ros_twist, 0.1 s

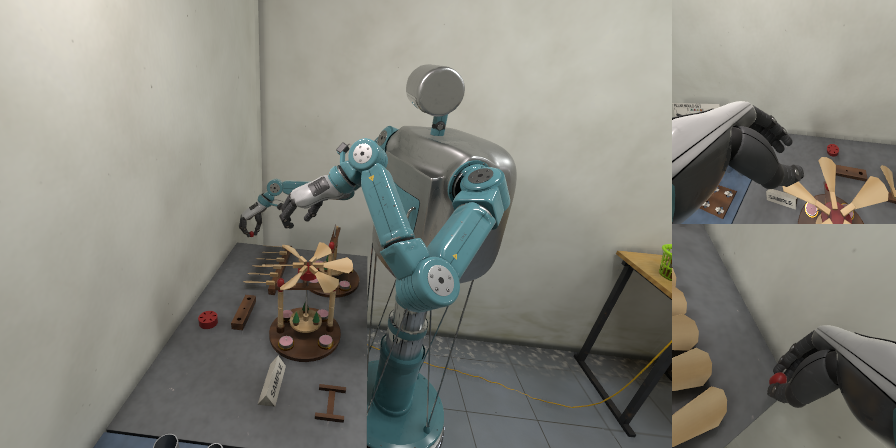R 520 -479 75, 1 -1 -100, 100 8 1, 13, tips 15 32 124, 21 60 126, 4 59 125. L 460 131 428, 11 -46 -88, -97 -24 0, 31, tips 15 -23 125, 22 -69 125, 4 -70 125. Base. Camera 628 854 784, -31 -84 -44, -95 31 7

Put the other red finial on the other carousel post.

right_twist: {linear: {x: -0.140, y: 0.041, z: 0.149}, angular: {x: 0.06, y: -0.02, z: -0.14}}
right_gripper: {position: 0.000}
right_thumb: {thumb_x: 0.000, thumb_y: 0.000, thumb_z: 0.000}
right_index: {index_x: 0.000, index_y: 0.000, index_z: 0.000}
right_middle: {middle_x: 0.000, middle_y: 0.000, middle_z: 0.000}
left_twist: {linear: {x: 0.000, y: 0.000, z: 0.000}, angular: {x: 0.00, y: 0.00, z: 0.00}}
left_gripper: {position: 0.032}
left_thumb: {thumb_x: 0.000, thumb_y: 0.000, thumb_z: 0.000}
left_index: {index_x: 0.000, index_y: 0.000, index_z: 0.000}
left_middle: {middle_x: 0.000, middle_y: 0.000, middle_z: 0.000}
cmd_vel: {linear: {x: 0.000, y: 0.000}, angular: {z: 0.00}}
